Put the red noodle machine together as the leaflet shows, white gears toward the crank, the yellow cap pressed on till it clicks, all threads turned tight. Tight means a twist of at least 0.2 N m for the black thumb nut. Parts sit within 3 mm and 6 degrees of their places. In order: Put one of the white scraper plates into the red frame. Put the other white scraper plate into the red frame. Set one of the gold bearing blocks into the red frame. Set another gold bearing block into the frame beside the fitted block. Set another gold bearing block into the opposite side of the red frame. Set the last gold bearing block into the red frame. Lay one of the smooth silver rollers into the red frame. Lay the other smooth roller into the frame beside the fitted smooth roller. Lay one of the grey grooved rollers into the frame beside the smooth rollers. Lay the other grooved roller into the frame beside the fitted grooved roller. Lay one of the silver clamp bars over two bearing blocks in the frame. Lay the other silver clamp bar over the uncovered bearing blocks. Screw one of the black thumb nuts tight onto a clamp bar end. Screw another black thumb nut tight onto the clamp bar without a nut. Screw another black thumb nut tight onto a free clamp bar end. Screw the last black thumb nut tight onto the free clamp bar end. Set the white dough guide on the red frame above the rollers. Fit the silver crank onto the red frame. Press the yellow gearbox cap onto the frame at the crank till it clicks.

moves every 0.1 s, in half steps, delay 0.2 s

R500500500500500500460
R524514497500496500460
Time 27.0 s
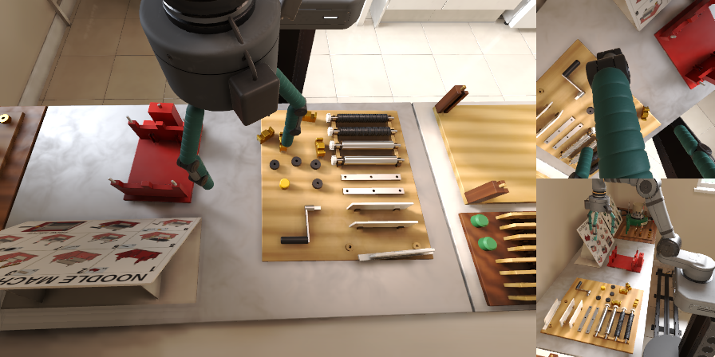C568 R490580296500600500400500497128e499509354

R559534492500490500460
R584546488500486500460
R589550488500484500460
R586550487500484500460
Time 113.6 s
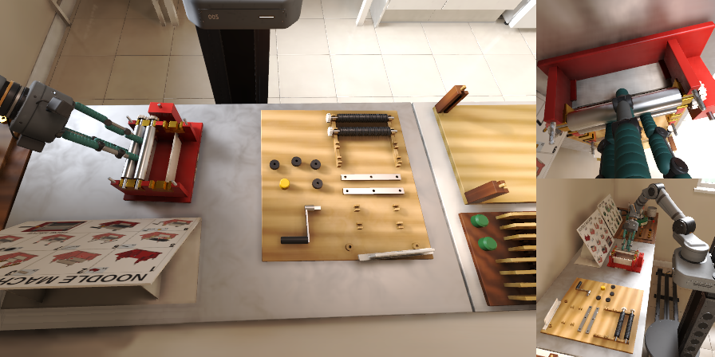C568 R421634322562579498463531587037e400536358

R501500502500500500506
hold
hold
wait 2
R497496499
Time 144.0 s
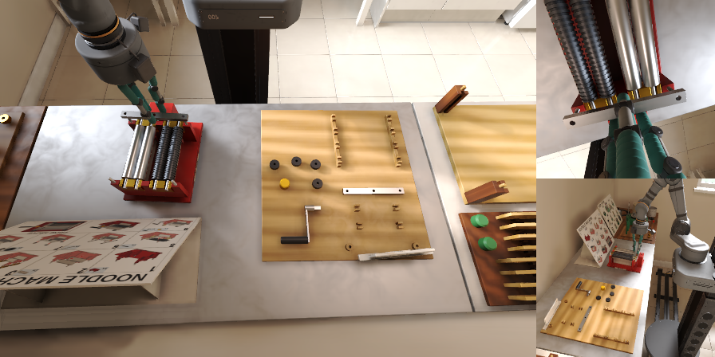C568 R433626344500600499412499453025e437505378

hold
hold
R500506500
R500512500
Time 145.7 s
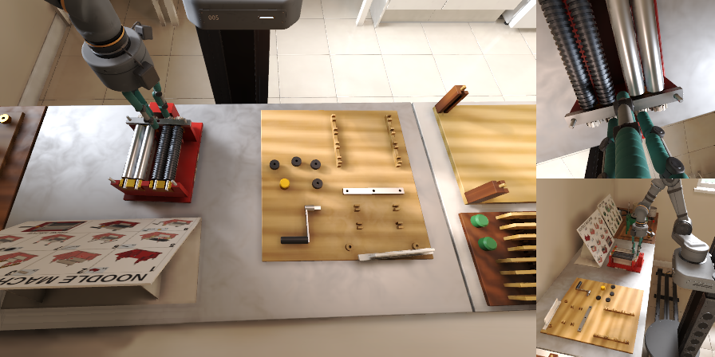C568 R433630343500600499412499453030e436507376

R572478479500498500504
R593488471
R600490471
R601492473
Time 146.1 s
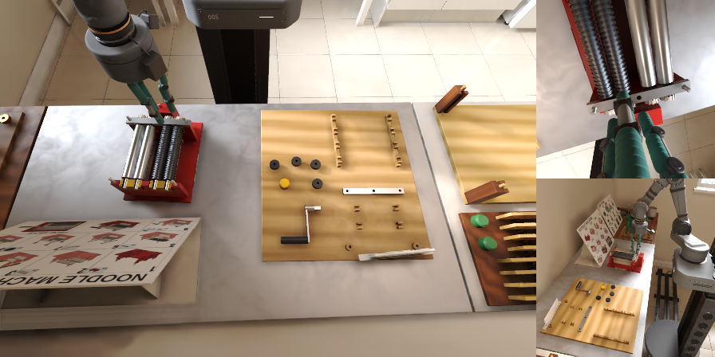C568 R442623342500600499412499453031e441505380

R601496473
R603498472502498499500
R603498472
R601498473499498498500
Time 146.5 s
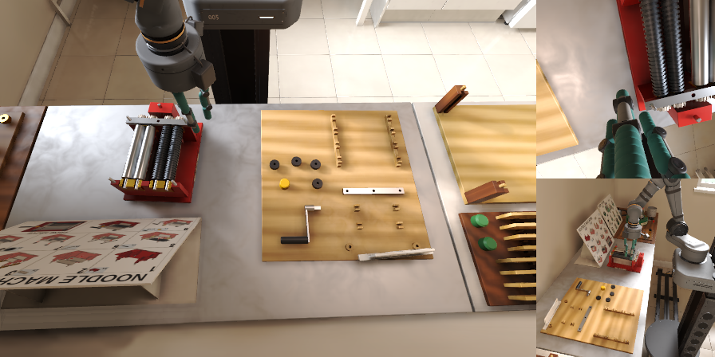C568 R464622335499600499412499453035e452505374

R599500474
R599500474
R600502471
R601502470499498498500
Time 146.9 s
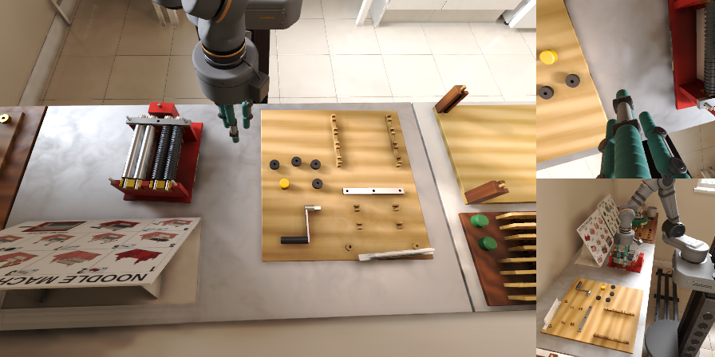C568 R486621330499600500413499451035e466507366

R603500472
R601500473499498498500
R600500471
R600502471
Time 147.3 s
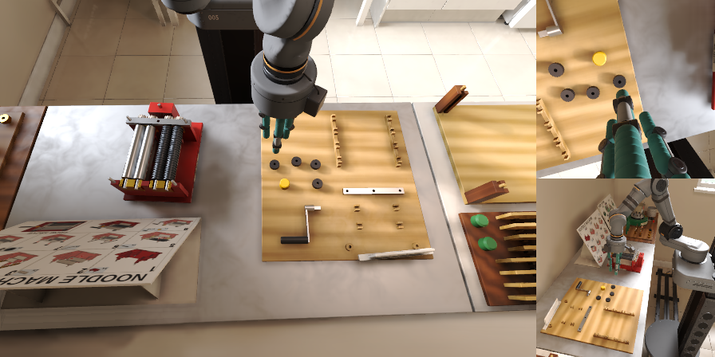C568 R509622323499600500413499451035e481511359

R601504473499498498500
R599508474e567540475
R598512472
R596520473499498498500
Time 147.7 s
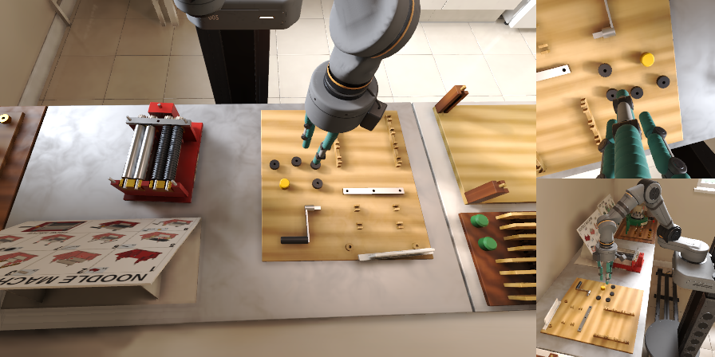C568 R531622317500600500413500450035e497517353

R596526473
R596532473
R592536474
R575542477
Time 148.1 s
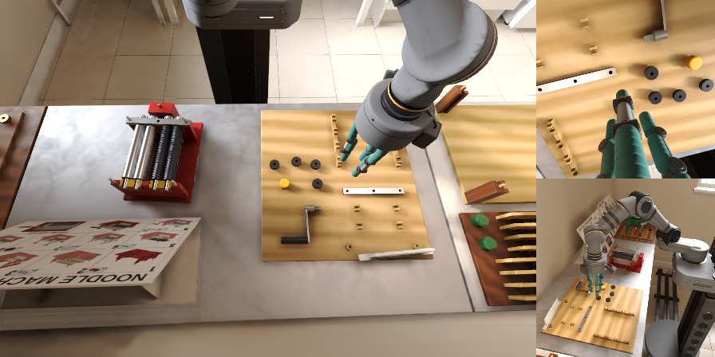C568 R552626312500600501414500449035e514528348

R558546483499498498500
R531536490
R509522495
R498510497
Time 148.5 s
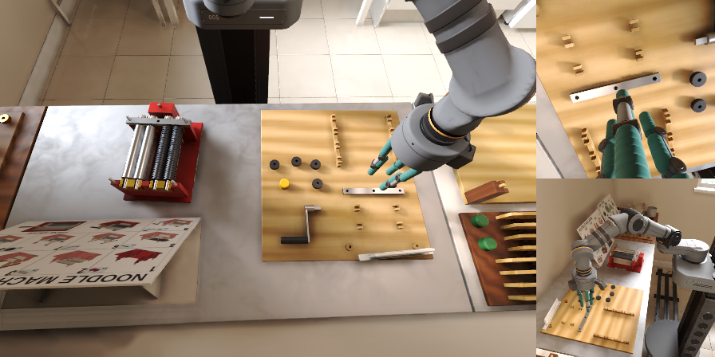C568 R569635307499600501414500449035e529541343

R497502499
hold
hold
R500522500
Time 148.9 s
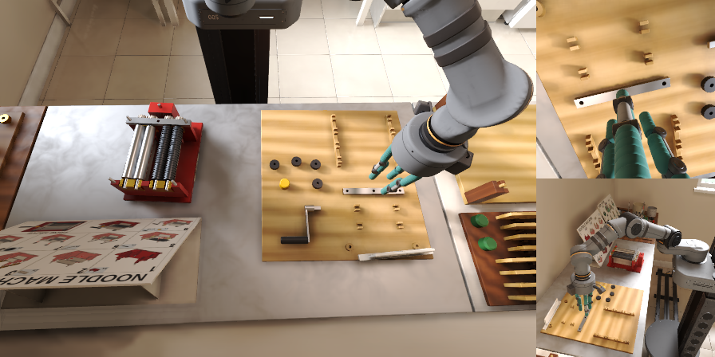C568 R570638307500600501414500448035e530544343

R500546500
R500554500498500501500
R502548499
R500536500
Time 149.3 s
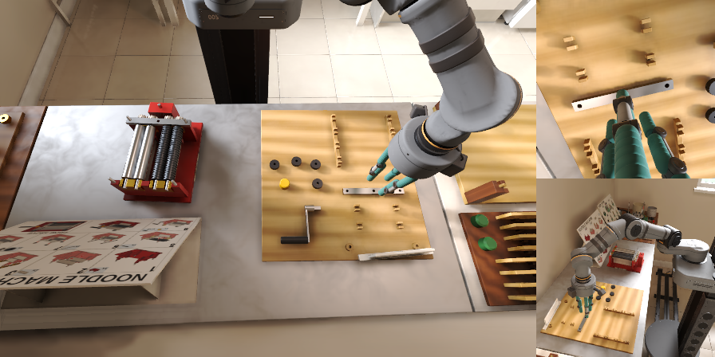C568 R571643307500600501414500448035e530546342

R500524500
R500512500
hold
hold
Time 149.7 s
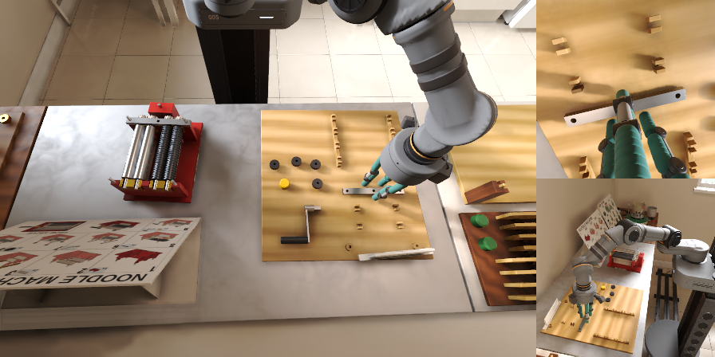C568 R571651307499600500414499448035e532551341

R500498500500500500484
hold
hold
hold
hold
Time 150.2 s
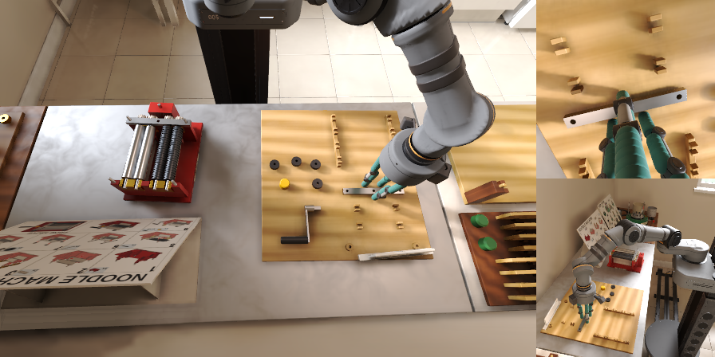C568 R571651307500600500414500448029e532551341

hold
hold
R500500500500500500490
hold
hold
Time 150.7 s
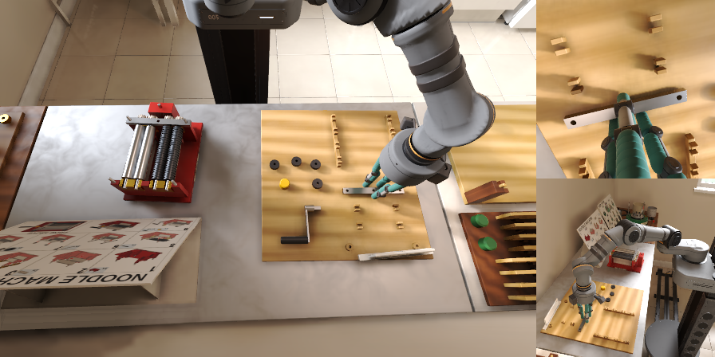C568 R571651307500600500414500448026e532551341

hold
hold
R497478499500502500500
R490458499500508500500
R464452499499524498500
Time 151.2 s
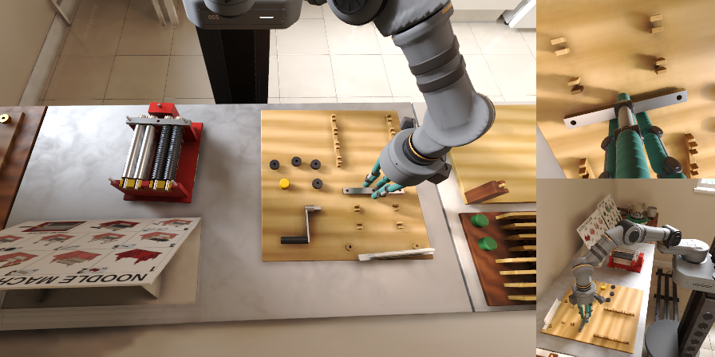C568 R571651307499600500414499449025e532551341

R436460499502542499500
R418468497502552499500
R412476495503556501500
R414482497501558502500
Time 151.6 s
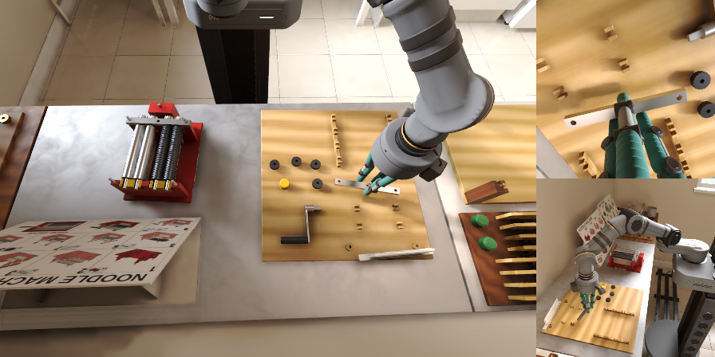C568 R563643307500600499406500465025e524542342

R414482497501558502500
R412482498500558500500e433472502
R412484498500558500500
R411484496503558501500
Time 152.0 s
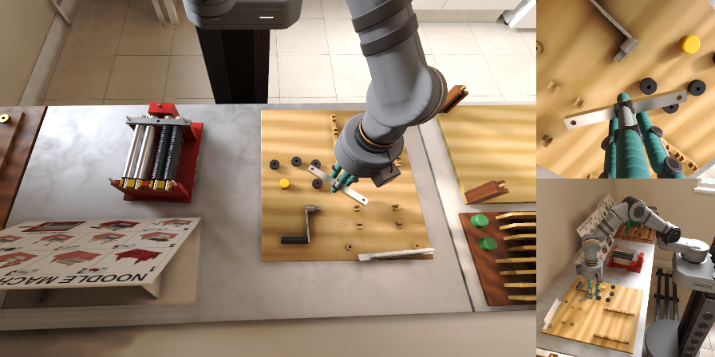C568 R542638305500600499401500513025e510533342

R414484497503558501500
R415484496501556502500
R412484495501556502500
R411482496500558500500
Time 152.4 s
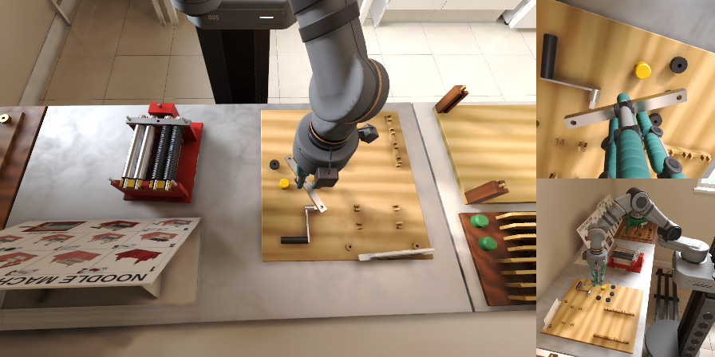C568 R522634305501600500416501555025e496527343

R412484495500558500500
R414484497501558502500
R414484497501558502500
R412484495501556502500
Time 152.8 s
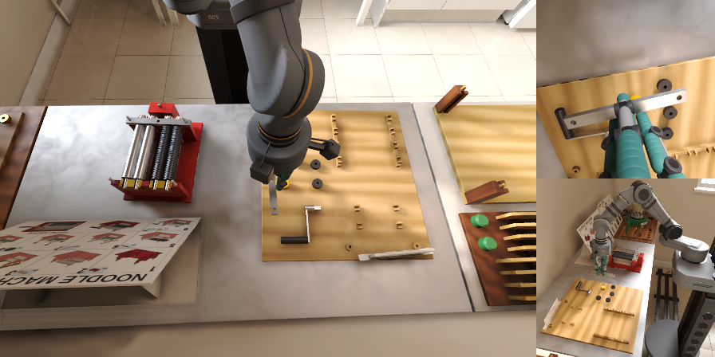C568 R503631304501600500448501585025e483521344

R411484496501556502500
R414484497501558502500
R414482497500558500500
R414484497500558500500
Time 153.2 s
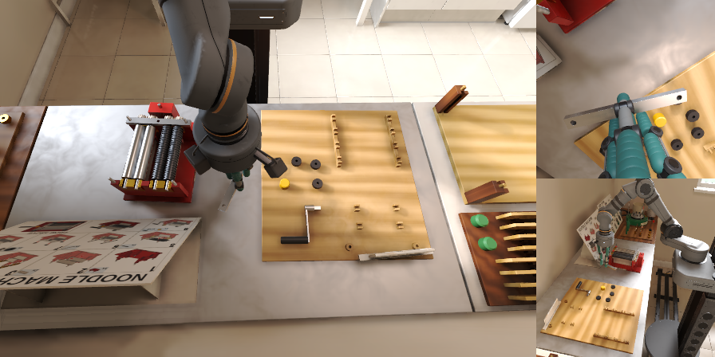C568 R483628303500600500490500599025e470518346

R412484495501556502500
R412484495501556502500
R412484495501558502500
R412484498501558502500
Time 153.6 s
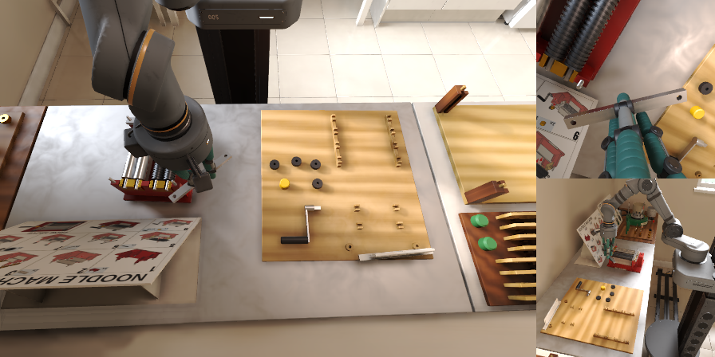C568 R464624302501600500533499594025e459515348

R412484498501556502500
R412484495498556501500
R417488495498554501500e452506506
R435502498501544502500
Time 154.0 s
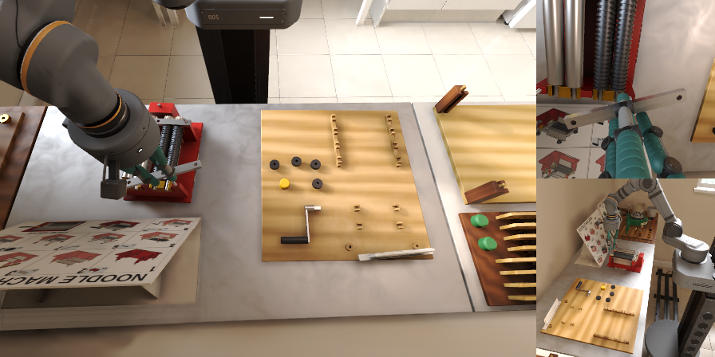C568 R445621301501600501571499571025e449515349

R457520499501528502500
R480526498501514502500
R497520499
R503508501
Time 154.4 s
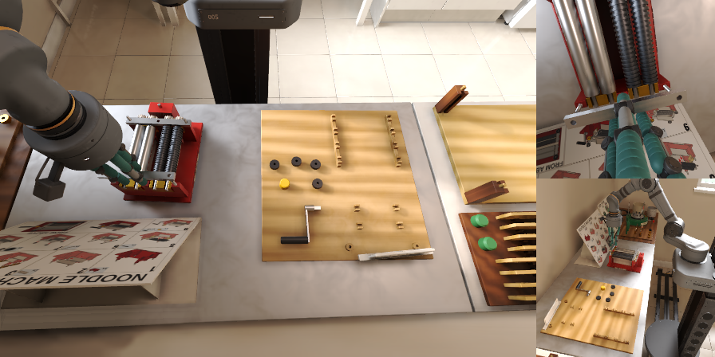C568 R432623300501600501588499547025e440517349

hold
R500500500
hold
hold
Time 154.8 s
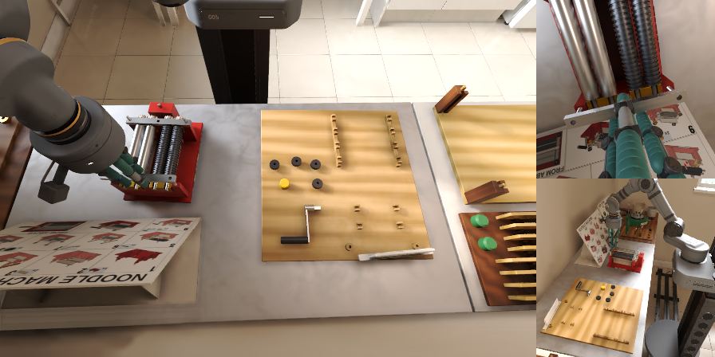C568 R432624300500600501588499547025e440518348

R499500498497500499500
R501502497
R502508499
R502512499500498500500
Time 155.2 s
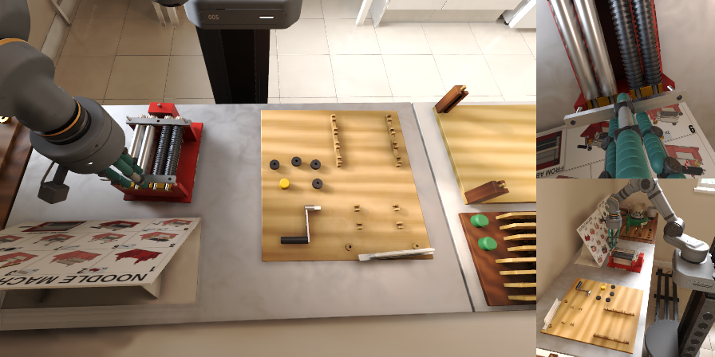C568 R432625300500600500588500547025e440518348

R500508500
R500502500498500501500
hold
hold
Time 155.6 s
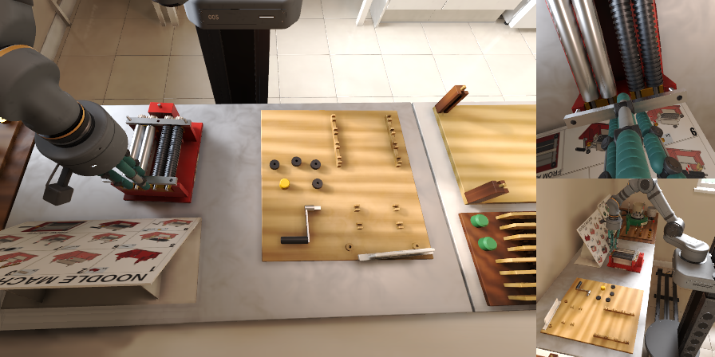C568 R432627300500600500588500547025e440519347

R500508500
R500518500
R500522500
R500520500
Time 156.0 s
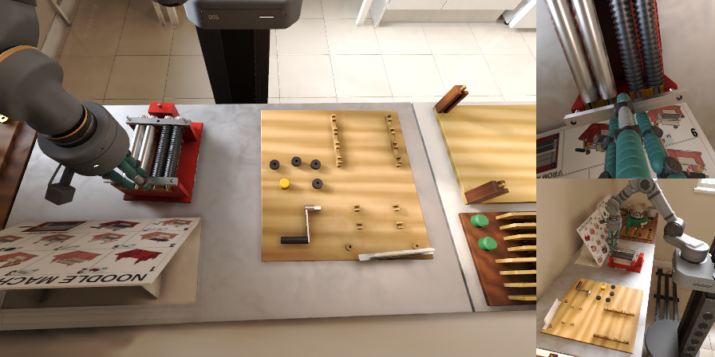C568 R432628300500600499588500547025e440519347

R500512500
hold
hold
R500500500500500500510
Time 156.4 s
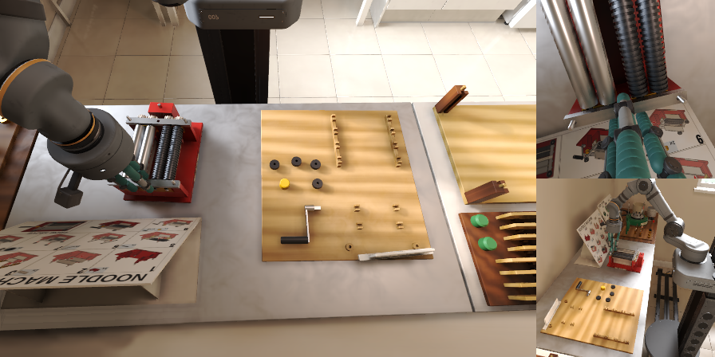C568 R432632300500600499588500547025e439521345

R500500500500500500505
hold
hold
R500496500
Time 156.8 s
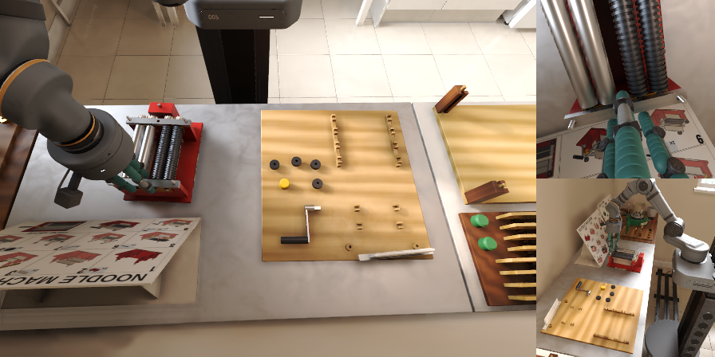C568 R432632300500600499588500547031e440521345

R503478501500498500500
R508462502500492500503
R527464502500476500500
R549474503500460500507
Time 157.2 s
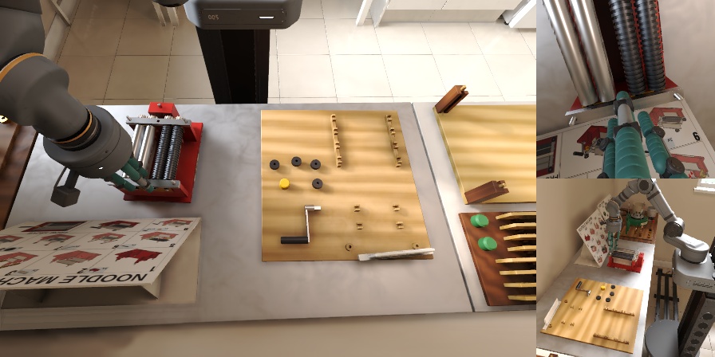C568 R432629300500600499588500548031e440520346

R563480506500450500500
R567484506500444500500
R568488507502442499500
R570492506502442499500
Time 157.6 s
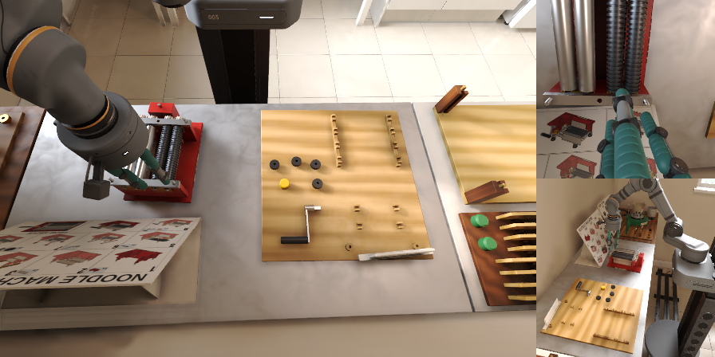C568 R442623301500600499572501569038e445516349

R569494505500442500500
R570496506500442500500
R568496507500444500500
R568498507502444499500
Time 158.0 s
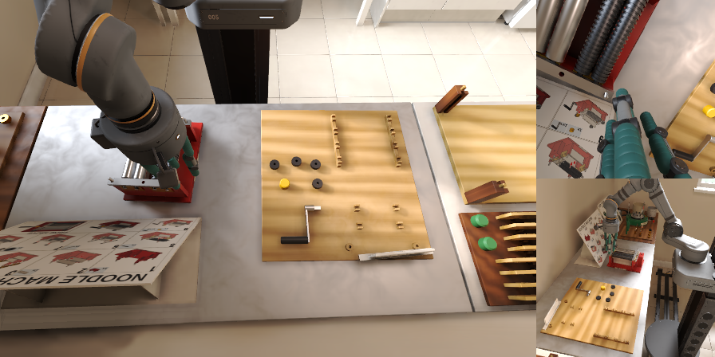C568 R459621303500600499529501596038e453514351

R567500506502444499500
R569500505500442500500
R570500506500442500500
R570500506500444500500
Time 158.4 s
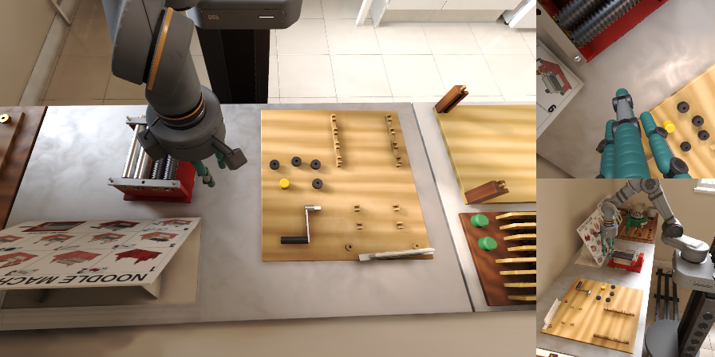C568 R474621304500600500486500599038e462513351

R567500506499444498500
R567500506501442497500
R568500507502442499500e533512496
R570502506500444500500
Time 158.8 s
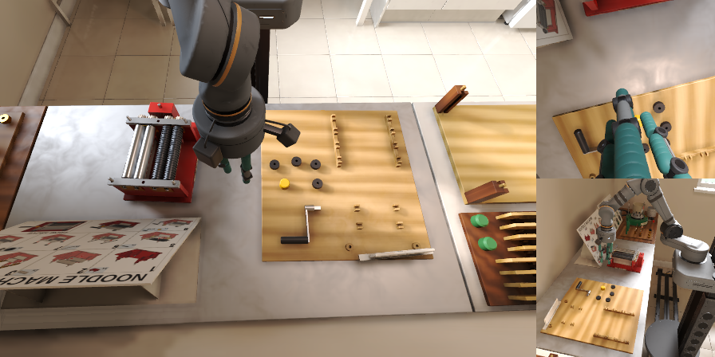C568 R487621305500600499450500586038e470514351

R568504507500444500500
R570504506500444500500
R569508505500444500500
R567512506499442498500
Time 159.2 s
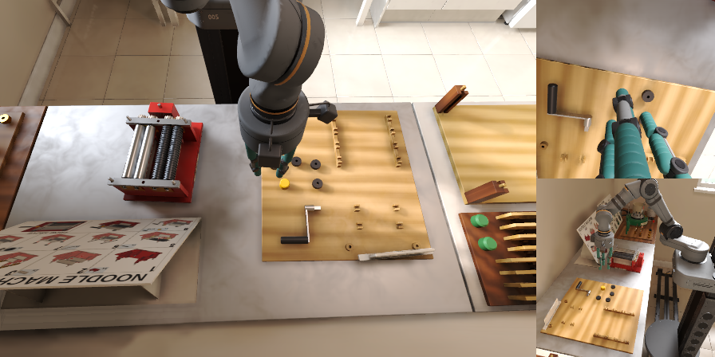C568 R504621307500600500415500552038e478516350

R568518507501442497500
R570522506502442499500
R567530506500444500500
R567536506499444498500
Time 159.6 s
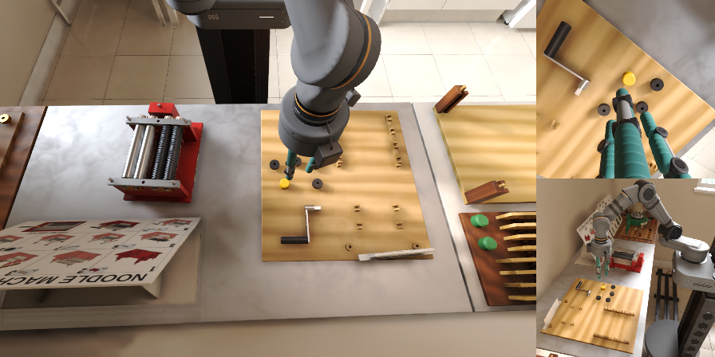C568 R519624309500600501401500510038e488519349

R555542506499452498500
R541544505500464500500
R523534502500482500500
R506522499
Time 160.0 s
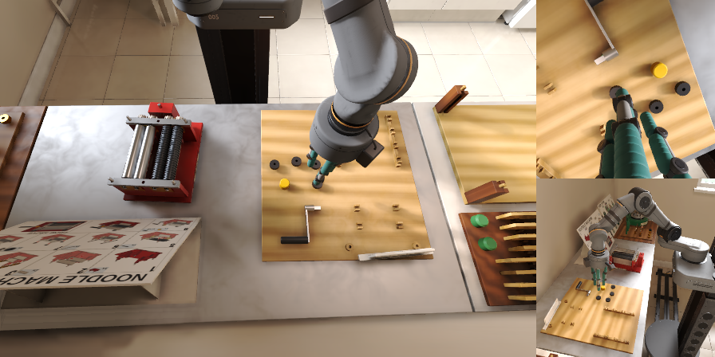C568 R532633310500600500404500471038e499525346

R499510498499500498500
hold
hold
hold
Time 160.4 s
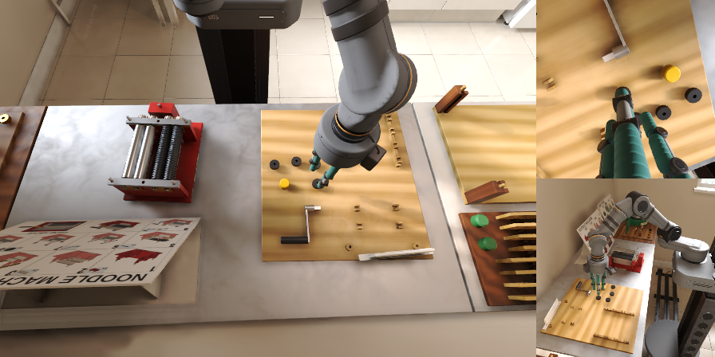C568 R534637310500600500406500466038e503529344

R500522500
R500546500
R502554499
R501548497
R500536500
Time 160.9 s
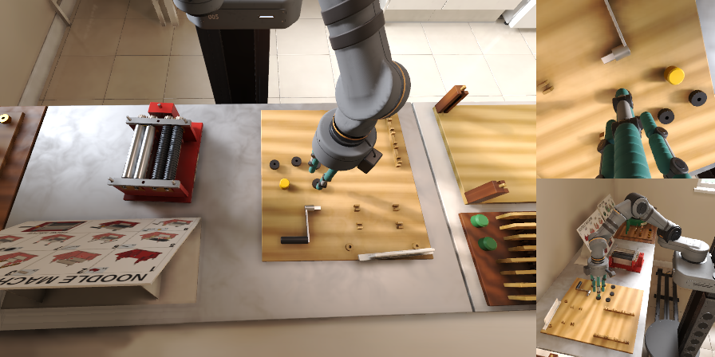C568 R534642310500600500406500467038e504531343

R498524501
R500512500499500498500
hold
hold
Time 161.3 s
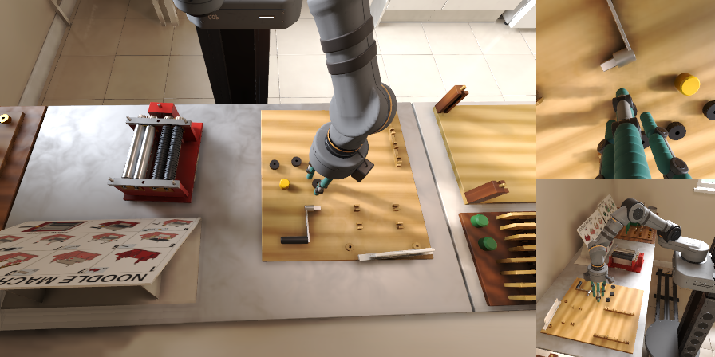C568 R534650310500600500406500467038e506536341

R500500500500500500482
hold
R500500500
hold
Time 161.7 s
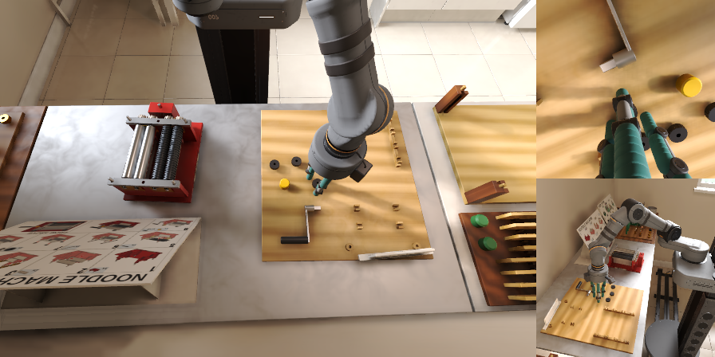C568 R534651310500600500406500467037e506537341

hold
hold
R500500500500500500495
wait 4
R497478499500498500500
R492458498500494500500
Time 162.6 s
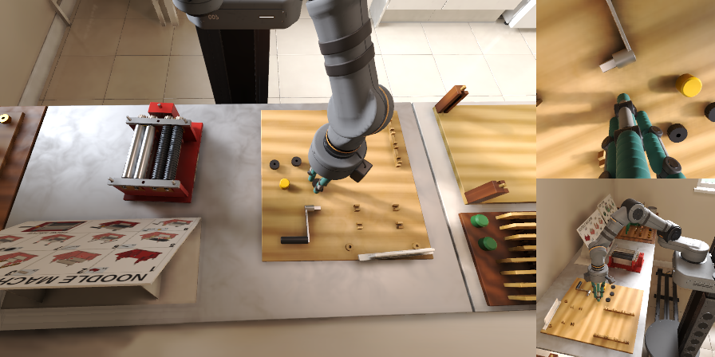C568 R534651310500600500406500467024e506537341

R470458497500478500500
R446468496500460500500
R432474493500448500500
R426476491501444502500
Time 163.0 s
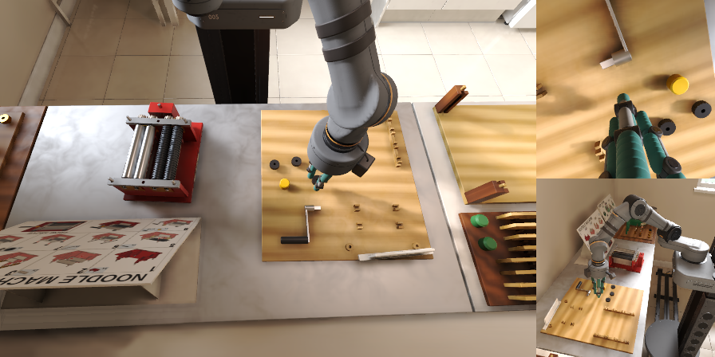C568 R532644309500600500409500459024e502532342

R426476494501444502500
R426476494501442502500
R425476492500442500500
R425478492502442499500
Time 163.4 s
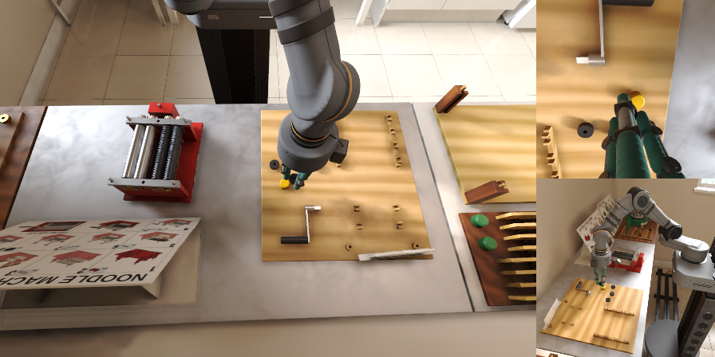C568 R516638308500600500432500426024e490526344

R426478491501444502500
R426476491501444502500
R426476494500442500500
R425476492500442500500
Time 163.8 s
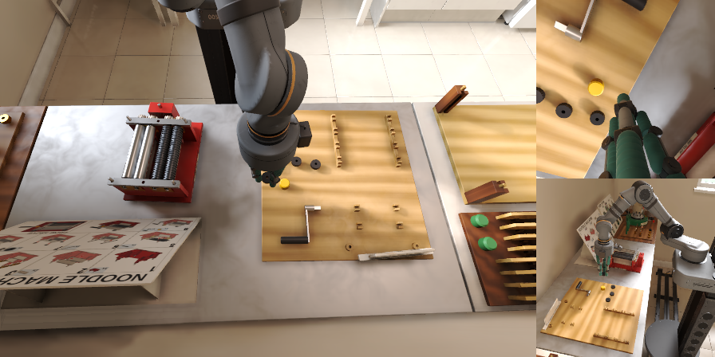C568 R499633306501600500470500405024e478521345

R425478492500442500500
R426478491500442500500
R426476491500442500500
R426476491498442501500
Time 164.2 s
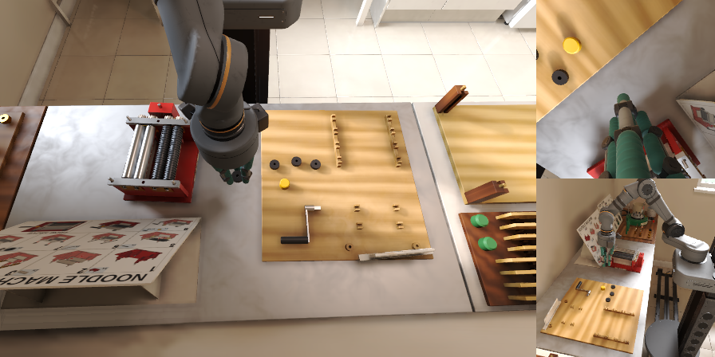C568 R485629305501600500508500400024e466518348

R425476492498442501500
R425478492501442502500
R425478492500442500500
R429480492500444500500
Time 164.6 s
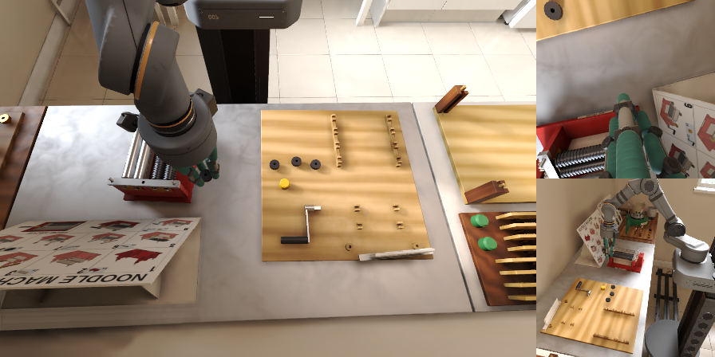C568 R467623303501600500555499416024e456516350

R445498494498458501500
R465518496498472501500
R482524497500484500500
R496520500
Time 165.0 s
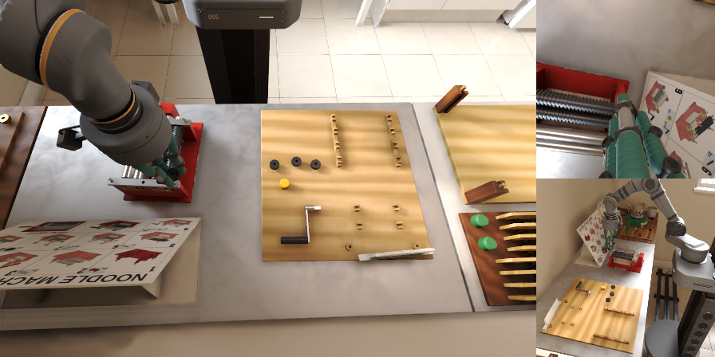C568 R452619301502600500582499443024e448516351

R500510500
hold
R500500500
hold
